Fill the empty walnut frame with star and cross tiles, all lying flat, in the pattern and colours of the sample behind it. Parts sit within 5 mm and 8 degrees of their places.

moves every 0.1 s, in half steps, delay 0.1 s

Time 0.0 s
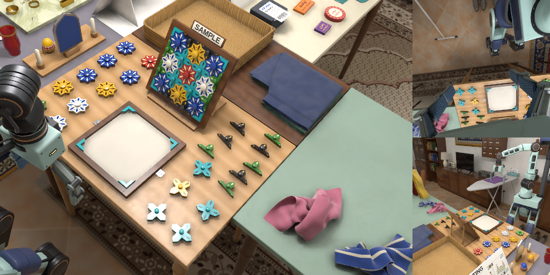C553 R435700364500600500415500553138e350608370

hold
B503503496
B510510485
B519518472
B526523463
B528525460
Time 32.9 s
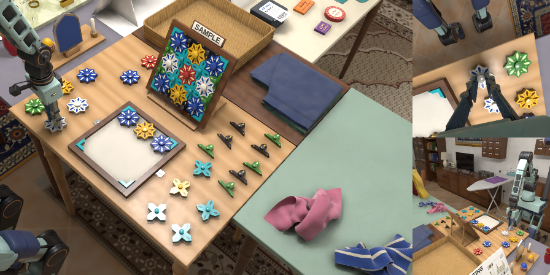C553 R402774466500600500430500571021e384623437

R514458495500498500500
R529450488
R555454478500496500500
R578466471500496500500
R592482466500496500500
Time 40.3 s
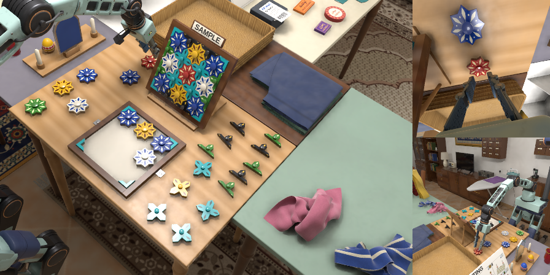C553 R473768545521593531418500558036e409668461

R500526500
R500522500
R500518500
hold
R500504500
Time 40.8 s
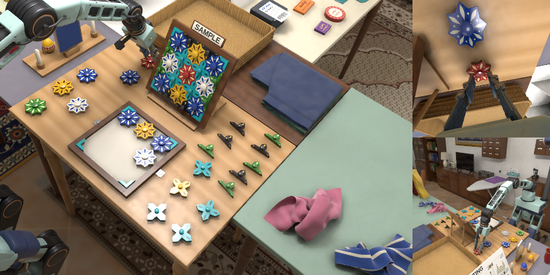C553 R473774545521593531418500558036e409671461

hold
R500502500500500500478
hold
hold
hold
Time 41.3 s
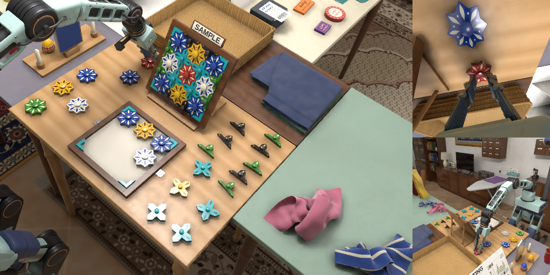C553 R473774545522593531418500558025e409671461

hold
hold
R500500500500500500492
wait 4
R500486500
R496472498
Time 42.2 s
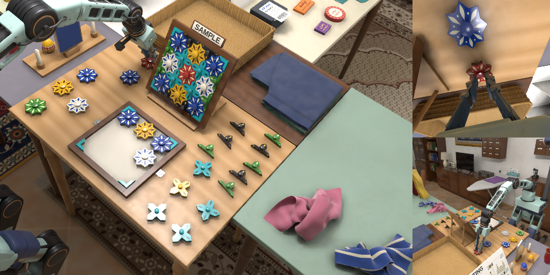C553 R473774545521593531418500558021e410671461

R487454491500498500500
R473446482500496500500
R453450461498494500500
R436464440498492500500
R435482424500492500500
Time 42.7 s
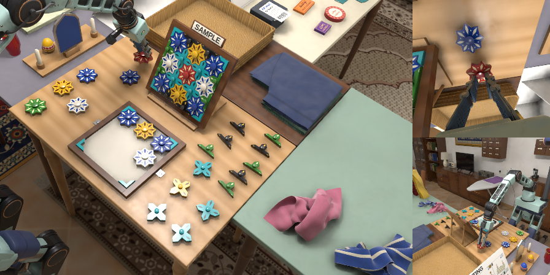C553 R465763539521592532416500555021e406657457

R440494414498492502500
R450500407498490502500
R464500402498490502500
R475500397498490502500
R485502395498490502500
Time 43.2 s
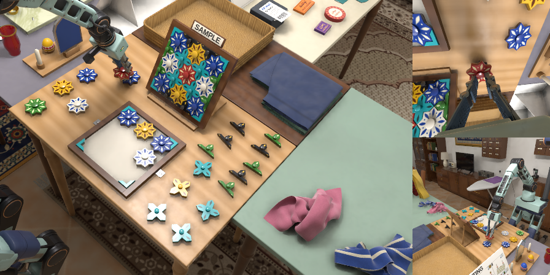C553 R452761514519592534412501548021e401636441

R495502392498490502500
R503500394498490502500
R511500393498490502500
R519500393500490502500
R523502394500490500500
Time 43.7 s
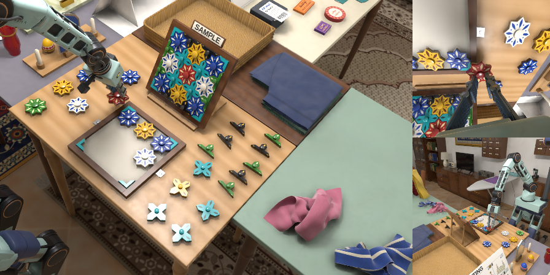C553 R451761485515593535408500539021e406628419

R527506396500490500500
R530510400498492502500
R534512400498492502500
R532514412500492500500
R528514430500492500500
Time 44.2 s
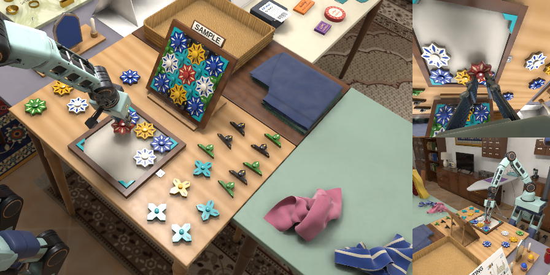C553 R459763457512593536405500531021e412629395

R519510453
R512506471e506510472
R505504488e503506484
Re500502496
hold
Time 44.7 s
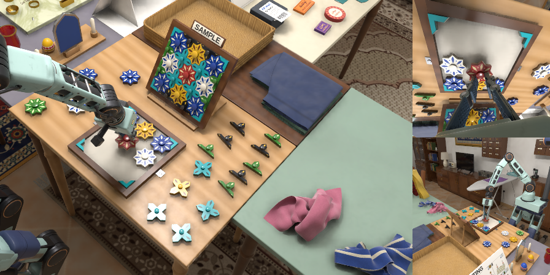C553 R463765448510593536404500528021e414633383

R500498500
R500498498500498500500
hold
hold
hold
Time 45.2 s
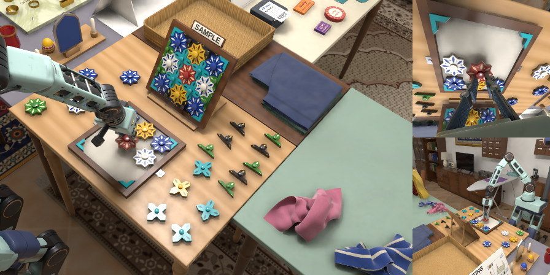C553 R463765448510593536404500528021e414633383

R500506502
R500512502
R500516502
R498518500
R498520500
R500518500
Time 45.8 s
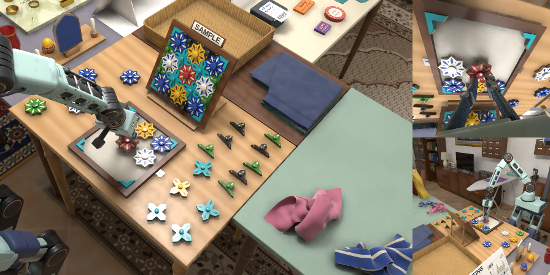C553 R463769448510593536404500528021e416635384

R500514500
R500510500
hold
hold
hold
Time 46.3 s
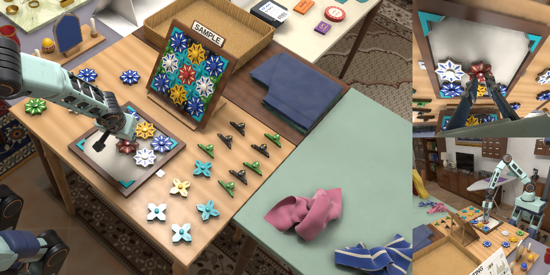C553 R463772448510593536404500528021e419637385

R500500500500500500510
R500500500500500500507
hold
hold
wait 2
R500490500
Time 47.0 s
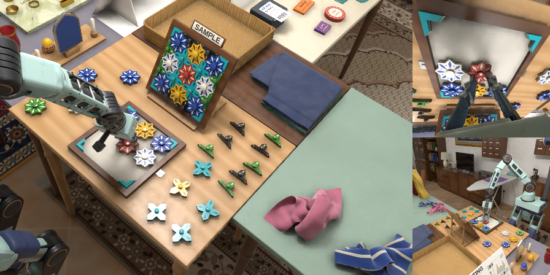C553 R463772448510593536404500528028e418637385

R498480502
R489468509498502500500
R473462520494504500508
R450464539488506503500
R431472557484510505500
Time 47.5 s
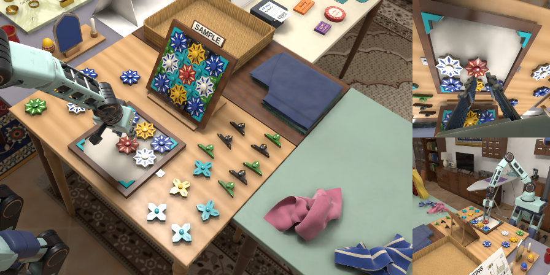C553 R460766450511593534404500529031e413632388

R422486565482512507500
R418496567482512507500
R418502565482512507500
R416506568483512509500
R418512569483512509500
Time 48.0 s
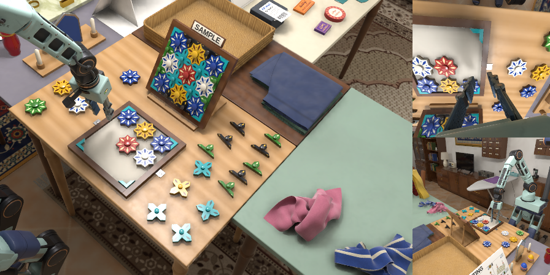C553 R439762467508598518408500539036e400623414

R422518565482512507500
R429520557484510507500
R439518548486508507500
R460514533492506505500
R475510520496504502500
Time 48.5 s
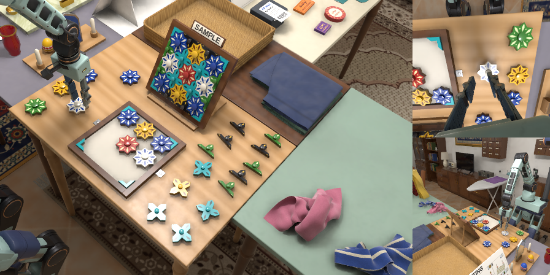C553 R420766484502600502413501549036e392627435

R489506509498502502500
hold
hold
hold
hold
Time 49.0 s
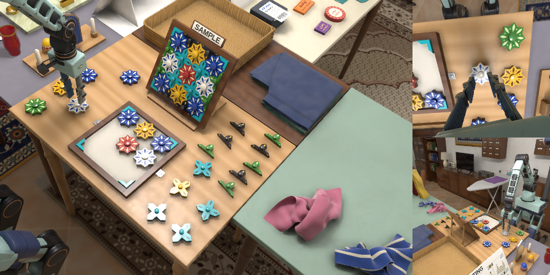C553 R416768486500600500414500550036e392628438

R500506500
R500514500
R500522500
R500526502
R500524502
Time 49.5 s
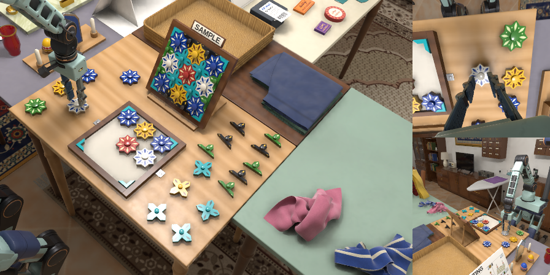C553 R416771486500600500414500550036e393630440

R500516500
R500510498
R500504500500500500478
hold
R500498500
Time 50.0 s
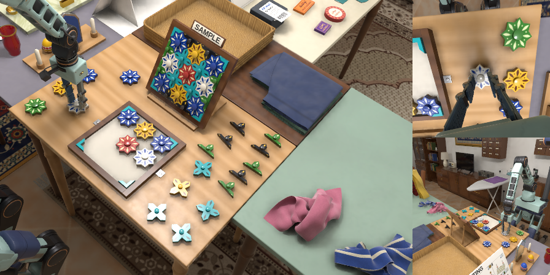C553 R416775487500600500413500550034e394632442

hold
hold
hold
R502498500500500500492
hold
R500500500
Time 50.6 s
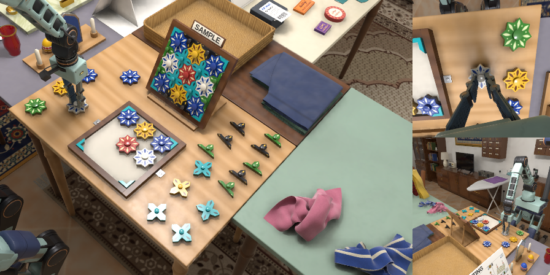C553 R416774487500600500413500550021e394632442

hold
hold
R500486500
R502470498
R509456491
R521450483
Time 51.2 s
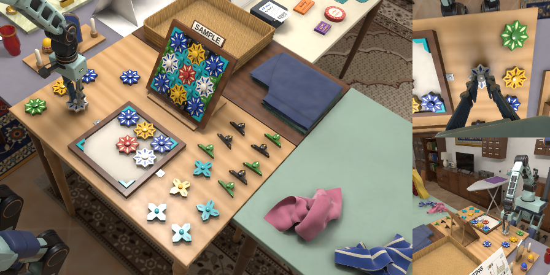C553 R417770486500600500414500550021e393630440

R540456467
R557466452500498500500
R567484446
R569498443500498500500
R571508443
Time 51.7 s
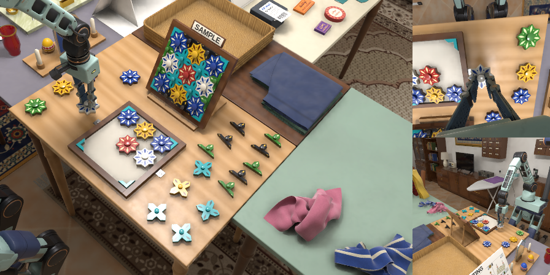C553 R430762475500600500413500549021e395625429

R569512443500498500500
R561514448
R549512459
R534510472
R519508483
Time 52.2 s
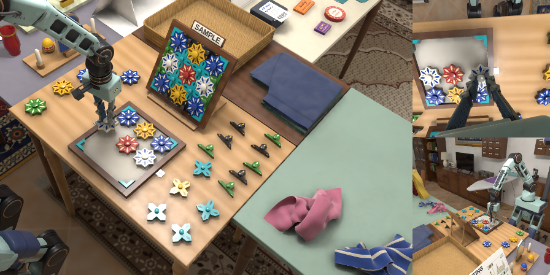C553 R446765461500600500412499548021e404628422

R509504491498498498500
R504500498
hold
hold
hold
R500504502
